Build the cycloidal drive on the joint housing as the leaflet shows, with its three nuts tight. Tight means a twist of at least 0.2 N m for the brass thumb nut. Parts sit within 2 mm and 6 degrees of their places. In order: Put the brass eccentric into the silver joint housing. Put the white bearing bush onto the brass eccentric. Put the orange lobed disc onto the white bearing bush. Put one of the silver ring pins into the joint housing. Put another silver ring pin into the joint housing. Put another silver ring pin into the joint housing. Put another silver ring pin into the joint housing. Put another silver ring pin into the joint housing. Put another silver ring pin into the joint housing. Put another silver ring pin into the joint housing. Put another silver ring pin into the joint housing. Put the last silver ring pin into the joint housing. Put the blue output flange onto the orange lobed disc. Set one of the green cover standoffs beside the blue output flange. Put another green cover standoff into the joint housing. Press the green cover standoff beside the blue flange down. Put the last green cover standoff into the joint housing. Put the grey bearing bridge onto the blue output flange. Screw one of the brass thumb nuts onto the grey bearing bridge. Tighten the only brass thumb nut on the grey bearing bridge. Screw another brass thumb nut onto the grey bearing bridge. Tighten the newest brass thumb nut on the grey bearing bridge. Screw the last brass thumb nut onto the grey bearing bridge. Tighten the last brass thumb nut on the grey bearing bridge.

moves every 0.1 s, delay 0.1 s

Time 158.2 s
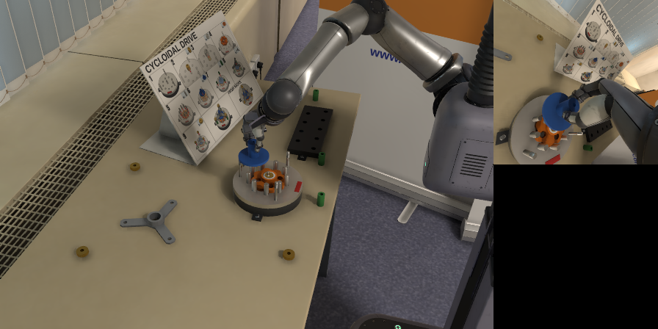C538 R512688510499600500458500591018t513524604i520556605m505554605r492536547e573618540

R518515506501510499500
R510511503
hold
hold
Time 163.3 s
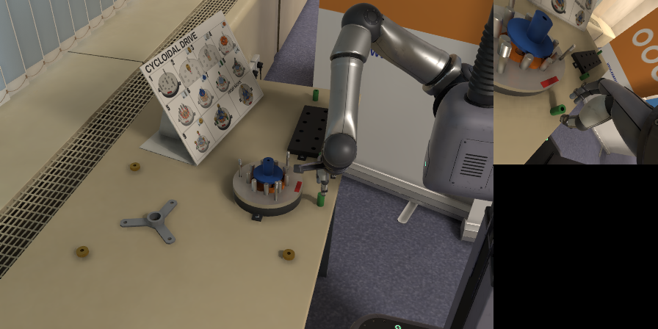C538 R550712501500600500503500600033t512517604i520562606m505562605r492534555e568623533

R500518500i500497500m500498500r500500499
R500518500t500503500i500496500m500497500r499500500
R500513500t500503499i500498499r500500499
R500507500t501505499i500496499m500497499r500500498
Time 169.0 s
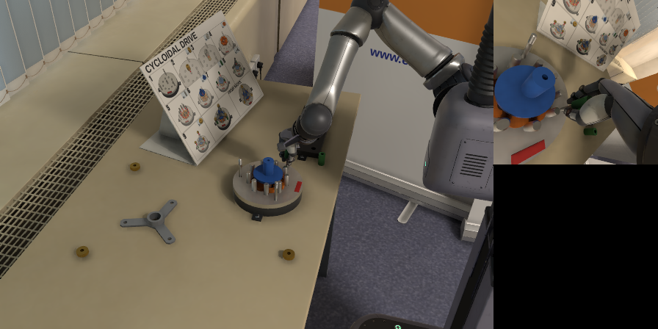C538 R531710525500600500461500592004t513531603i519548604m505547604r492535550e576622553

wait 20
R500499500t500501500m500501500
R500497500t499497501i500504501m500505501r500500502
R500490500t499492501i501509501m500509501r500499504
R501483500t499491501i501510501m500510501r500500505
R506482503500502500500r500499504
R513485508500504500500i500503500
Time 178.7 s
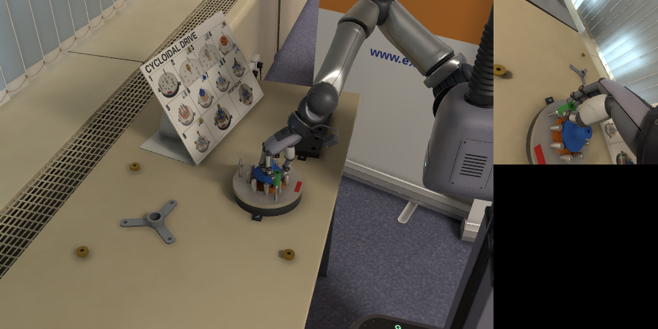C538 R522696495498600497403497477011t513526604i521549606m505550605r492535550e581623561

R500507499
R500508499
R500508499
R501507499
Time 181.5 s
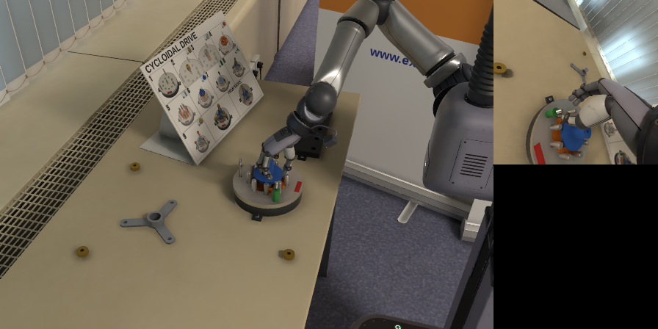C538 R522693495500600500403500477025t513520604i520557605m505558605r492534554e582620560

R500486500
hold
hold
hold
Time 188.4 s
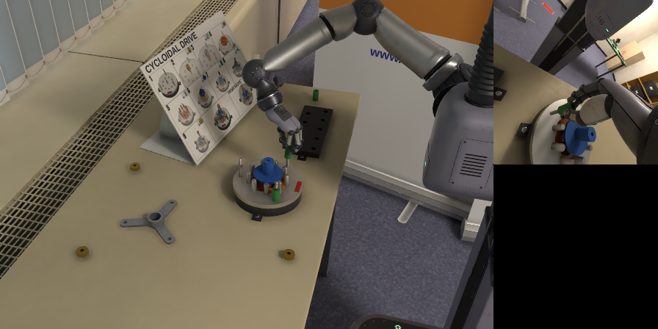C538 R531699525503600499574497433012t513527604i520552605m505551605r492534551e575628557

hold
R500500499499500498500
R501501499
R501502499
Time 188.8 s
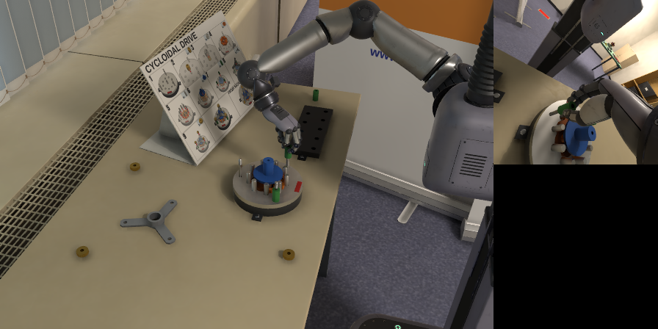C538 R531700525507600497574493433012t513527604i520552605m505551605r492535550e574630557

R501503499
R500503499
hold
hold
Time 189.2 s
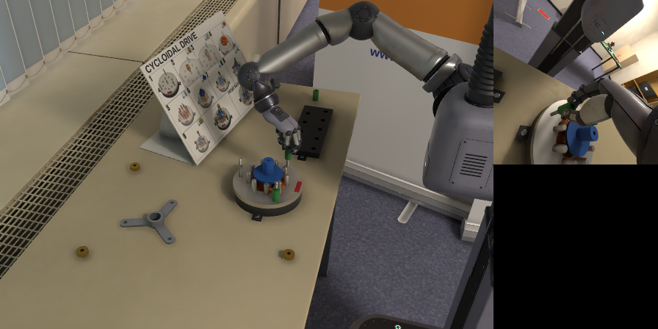C538 R530701525507600497574493433012t513527604i520552605m505551605r492535550e573630557

R501499499
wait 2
R501504499
R501510499
R501515499
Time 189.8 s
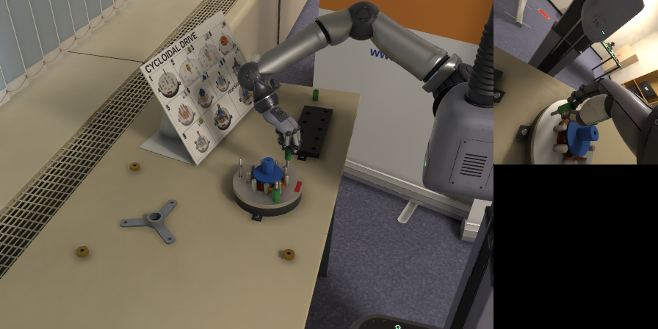C538 R531702525506600497574493433012t513527604i520552605m505551605r492535550e573631557

R500517499
R500517499
R501515499
R501510499
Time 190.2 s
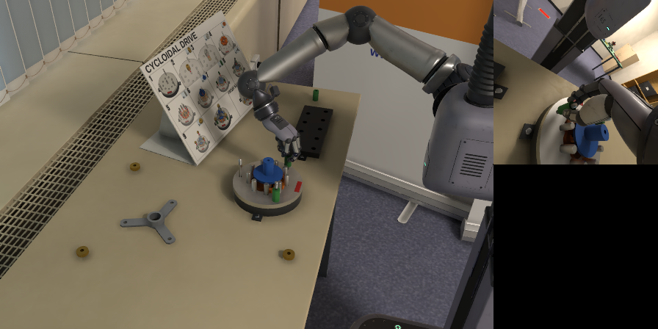C538 R530708525507600497574493433012t513527604i520552605m505551605r492535550e572634557

Rt500505499i500498500
R500500499t500502500i500499500m500499500
Rt500499500i500501500m500501500
Rt500498500i500502500m500502500
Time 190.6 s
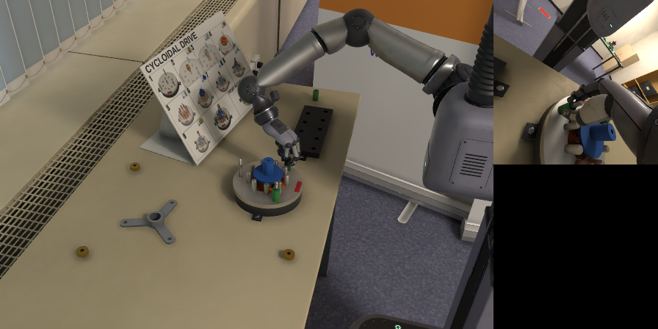C538 R531709525507600497574493433014t513526605i520553606m505552605r492535550e571635557

R500497499t500496500i500504500m500504500
R501488499t500495500i500505500m500505500
R501478499m500505500r500499503
R502472500500501500500r500499504
R502473503500502500500r500499505
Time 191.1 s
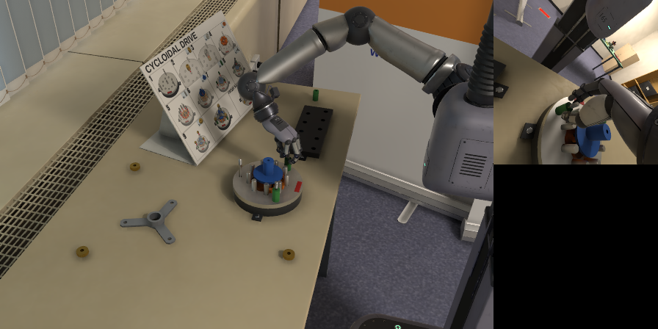C538 R530705525506600497574493433023t513522605i520558606m505557605r492534551e573632557

R505480512501507500500t500499500
R508488524501512500500t500496500i500503500m500503500
R512496538502520501500t500495500i500504500m500504500
R515502548502525501500t500496500r500500501
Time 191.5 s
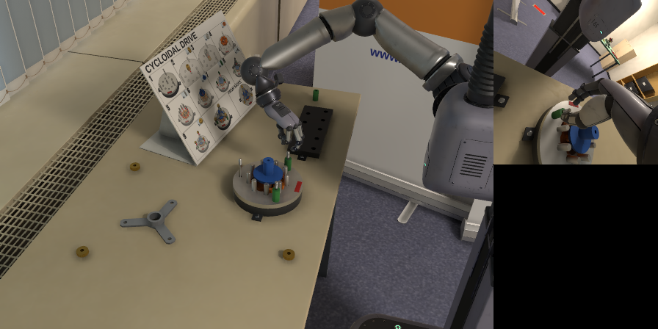C538 R533698533505600497564494423029t513519605i520560606m505560605r492533555e579628563

R518506557503530502500
R520508563503533502500
R521509566503535502500
R521509567502535502500
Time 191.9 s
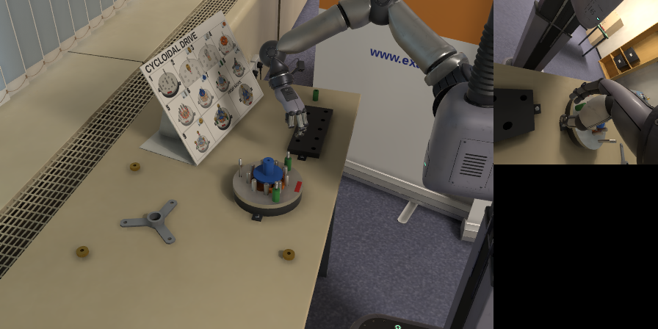C538 R538701552503600499534498406033t512517605i520562606m505562605r492533556e595627576

R521509567502535502500
R521509567502535502500
R520508567502536501500
R520508568501536500500
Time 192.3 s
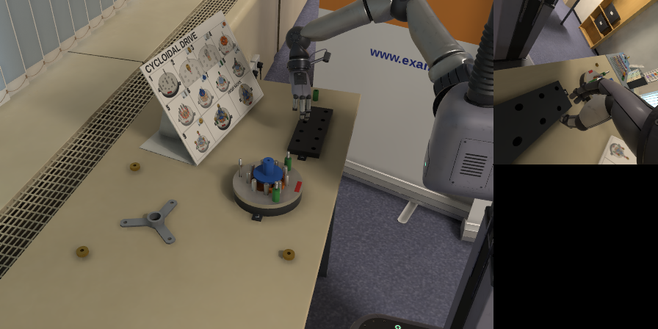C538 R545704577500600500491500400033t512517605i520562606m505562605r492533556e612631585

R520509568501535500500
R520509567500535500500
R520509565500534500500
R519508562501533500500
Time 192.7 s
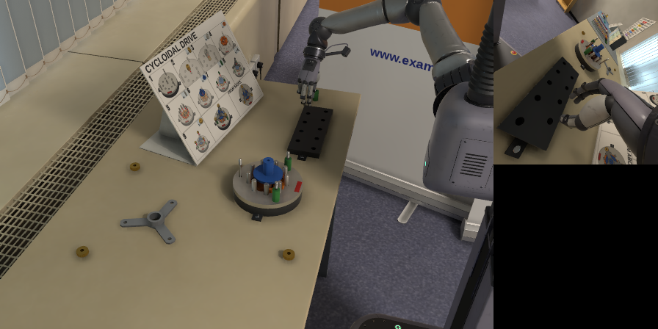C538 R552708602500600500449500414033t512517605i520562606m505562605r492533556e622637589

R517507556501529499500
R514506547501525499500
R511505537501519500500
R507503527501514500500
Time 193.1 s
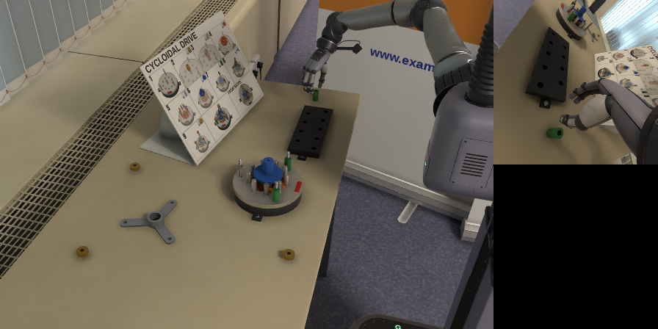C538 R558710621501600500422500437033t512517605i520562606m505562605r492533556e624641590

R505501515501508500500
R502499506500504500500
hold
R500499499
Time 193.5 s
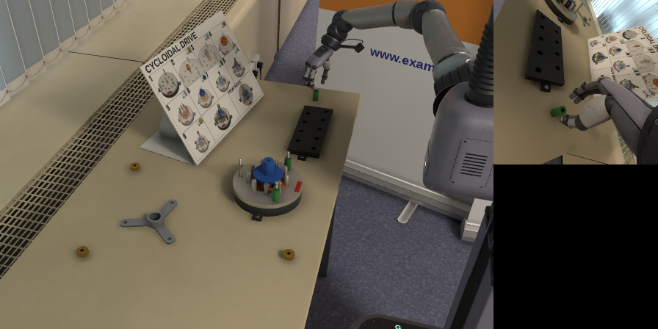C538 R560711627500600500416500445033t512517605i520562606m505562605r492533556e624642590

hold
R500501499
R500507499
R499513499t500504500i500496500m500496500
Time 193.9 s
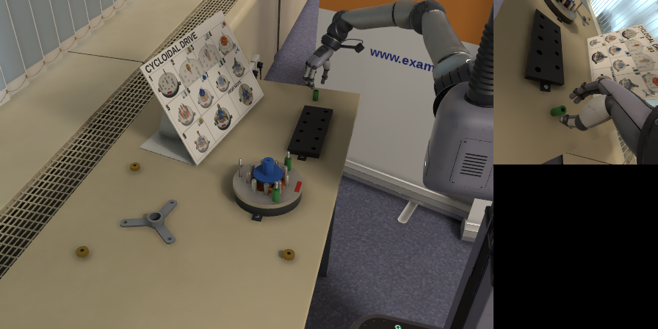C538 R560713627500600500416500445033t512517605i520562606m505562605r492533556e624643590

R499518499t500506499i500497499m500498499r500500499
R499518498t500504500i500496500m500497500r500501500
R500513499t500504500
Rt500505499i500498500m500498500r500500498
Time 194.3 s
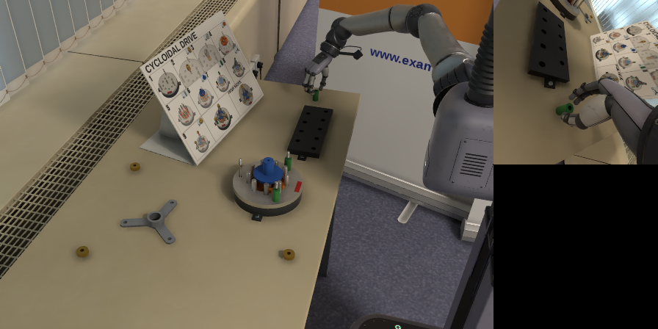C538 R560718627501600500416501445025t513521604i520558605m505559605r492534555e622646591

R501501499t500501500i500499500m500499500r500499500
Rt500498500m500499500
Rt500501500i500496500m500496500r500500501
Rt500503500i500495500m500495500
Ri500495500
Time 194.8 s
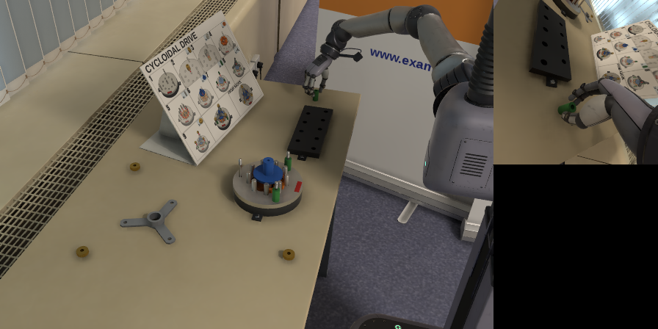C538 R560719627500600500416500445020t513523604i520556605m505556605r492533555e622646591

Rt500503500i500495500m500495500
Rt500503500i500495500m500495500
Rt500501500i500494500m500495500
Ri500499500m500499500
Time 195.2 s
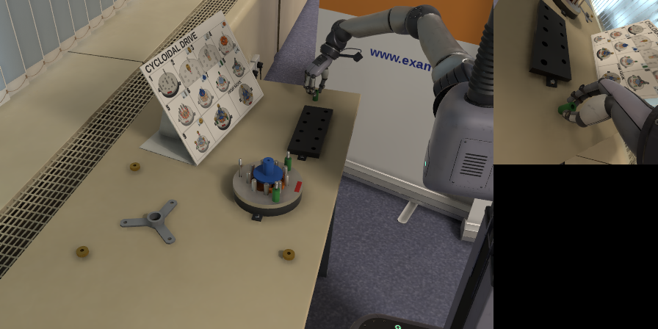C538 R560719627500600500416500445013t513526604i520550606m505551605r492534555e622646591

Rt500505499i499498499m500499499r500500499
R500498499t501507498r500500497
R500489499t501508498i499497499m500497499
R500477499
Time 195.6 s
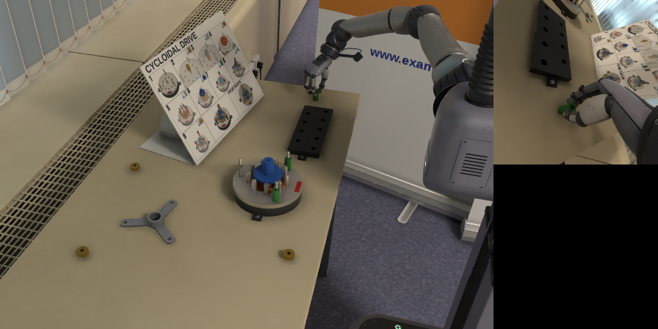C538 R560719627500600500416500445012t513526604i520550606m505551605r492534554e622645591

R500462498t500505499i499496499m500496499r500500498
R500452498r500500498
R500448498
R500450499
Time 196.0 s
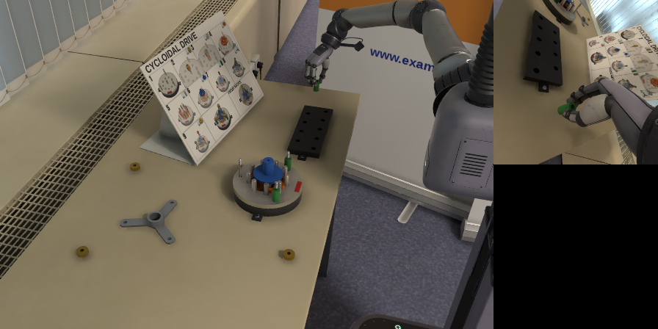C538 R560705627500600500416500445011t513526604i520549606m505550605r492534551e625639590

R500459499t500507498i500497499r500501499
R500468499
R501481499
hold
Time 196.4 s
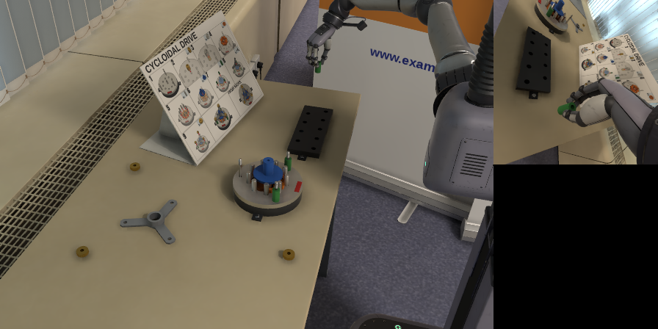C538 R560691627500600500416500445011t513526604i520549606m505550605r492535550e626634588

hold
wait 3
R499499498
hold
hold
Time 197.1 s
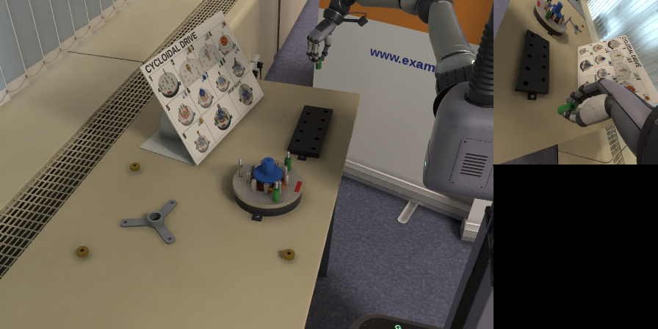C538 R560690627500600500416500445011t513526604i520549606m505551606r492535550e626634588

hold
hold
B501506504
B503516511
B505528518
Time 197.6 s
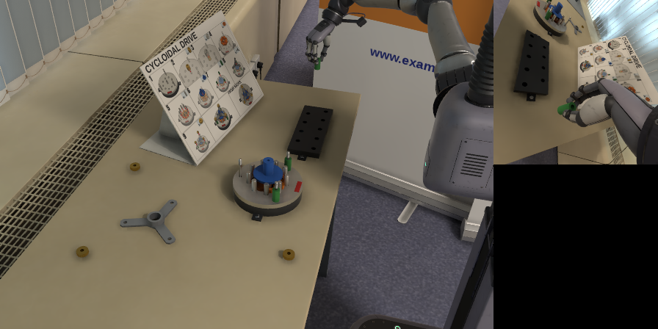C538 R557691624500600500417500444011t513526604i520549606m505551606r492535550e623634585

B506539524
B507548530
B508555535
B508560539
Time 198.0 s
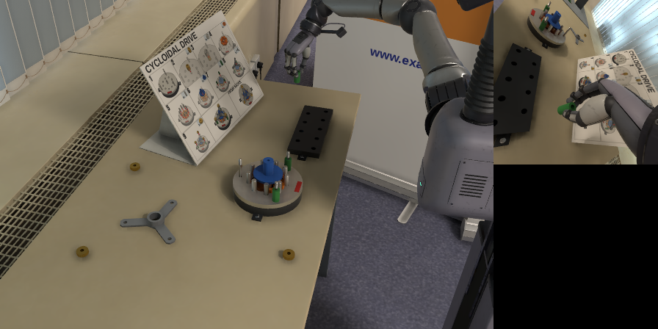C538 R535690597500600500422500437011t513526604i520549606m505551606r492535550e605634565

B508563541
R501499498 B509564542
B509564541
B509560539
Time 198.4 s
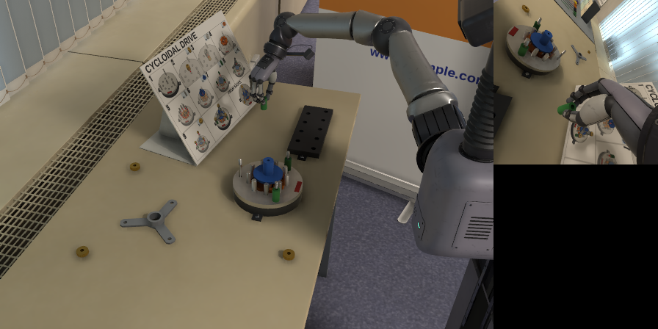C538 R510690558500600500431500428011t513526604i520549606m505551606r492535550e584634535

B508554536
B507547531
B505538524
B504528518
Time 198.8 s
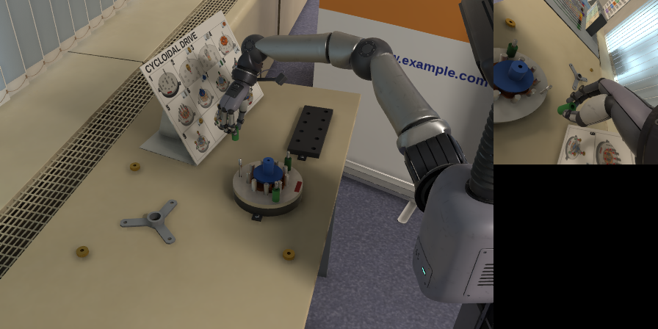C538 R495690526501600500438501421011t513527604i520549606m505551606r492535550e570634511

B503517511
hold
hold
hold
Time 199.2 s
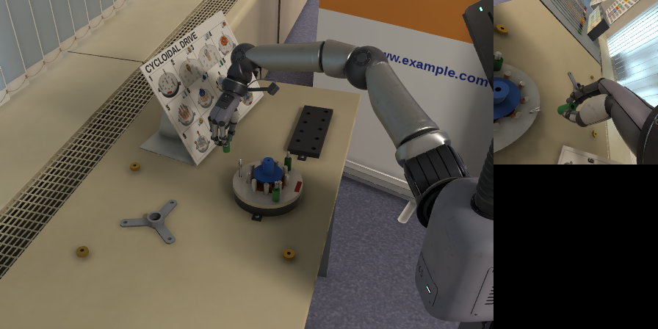C538 R492691520500600500440500420011t513527604i520549606m505551606r492535550e568634505

hold
hold
Rt501506499
hold
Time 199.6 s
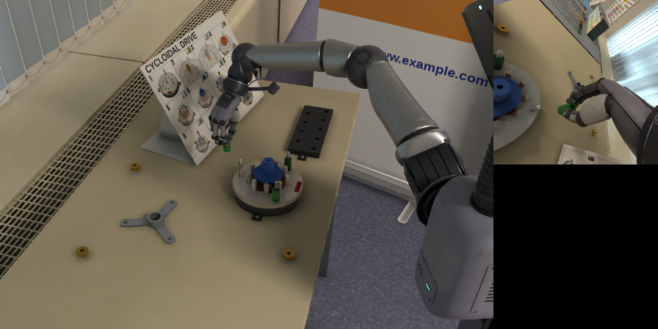C538 R492690520500600500440500420011t513526604i520549606m505551606r492535550e568634505

hold
hold
hold
R503499498500497500500
R505500498500494500500
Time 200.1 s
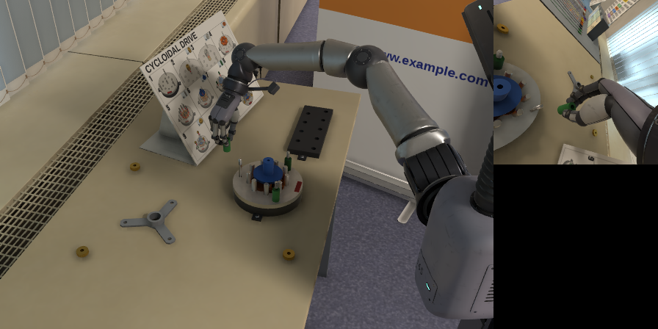C538 R492690520500600500440500420011t513526605i520549606m505550606r492535550e568634505

R508501497500491500500
R510502496500488500500
R512502495500486500500
R513503495500484500500
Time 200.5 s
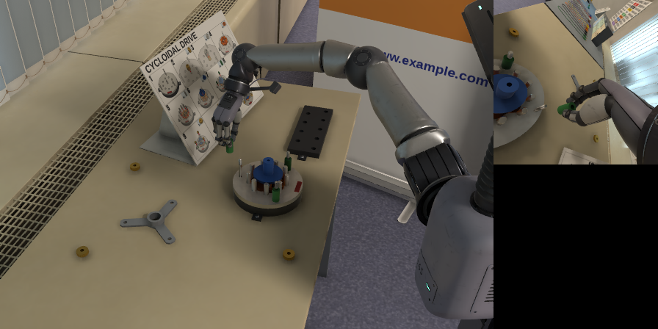C538 R495691519500600500450500414011t513526605i520549606m505550606r492535550e568635506

R513502495500485500500
R512502496500487500500
R509501496500490500500
R507501497500492500500
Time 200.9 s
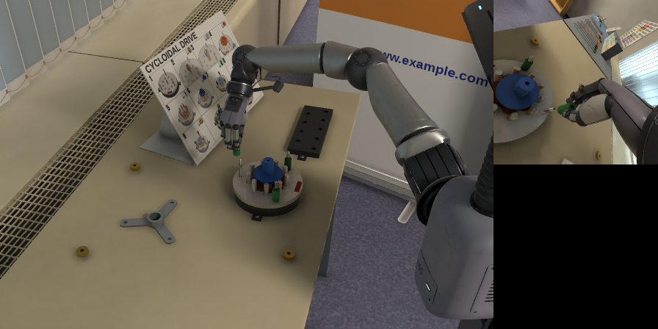C538 R499692518500600500466500406011t513526605i520549606m505550606r492535550e568636506

hold
hold
hold
R501502499
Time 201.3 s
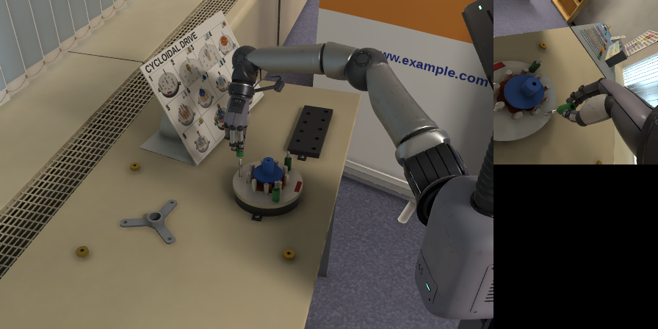C538 R500693518500600500471500404011t513526605i520549606m505550606r492535550e568636506

R501504499
R501506498
R501506498
R501506499
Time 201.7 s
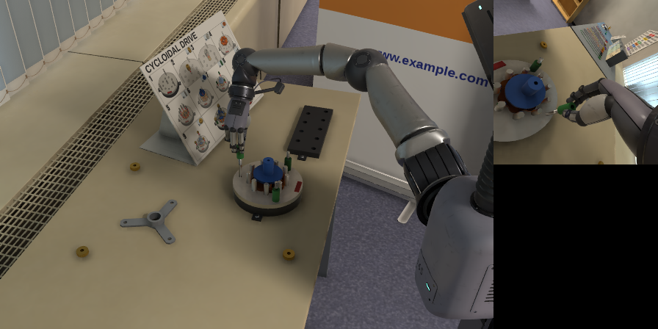C538 R501695517500600500471500404011t513526605i520549606m505550606r492535550e568637506

R501506499
R500504499
hold
hold
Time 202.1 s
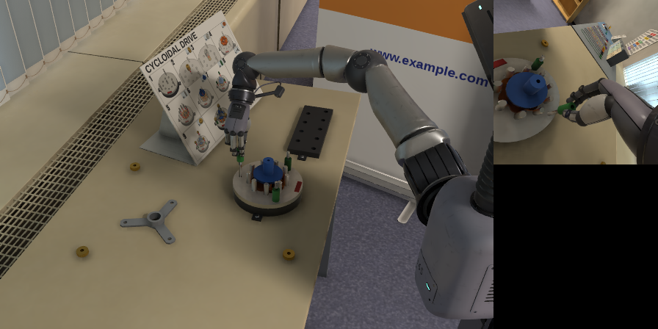C538 R501697517500600500471500404011t513526605i520549606m505550606r492535550e568637507

hold
R501502499
R501505499t499506498i499498499m500496498
R501507499
R500507499
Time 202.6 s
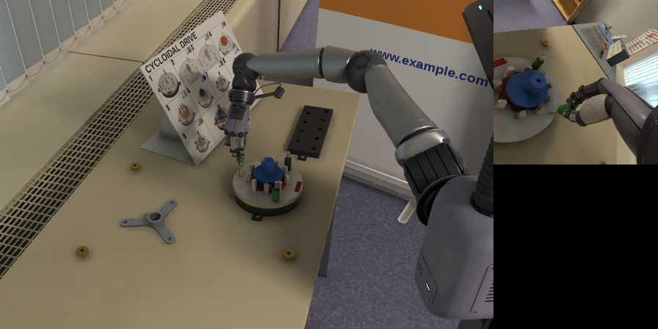C538 R501698517500600500471500404011t513526604i520549605m506550605r492535550e568638507

R500507499
R500506499
hold
R501501499
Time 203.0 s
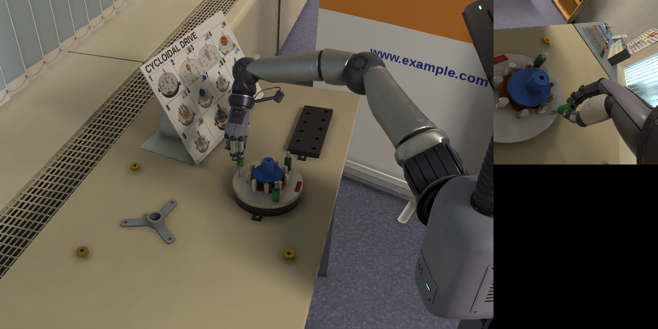C538 R501700517500600500471500404011t512526604i520549605m506550605r492535550e567639507

hold
hold
hold
R500504499
R500509499
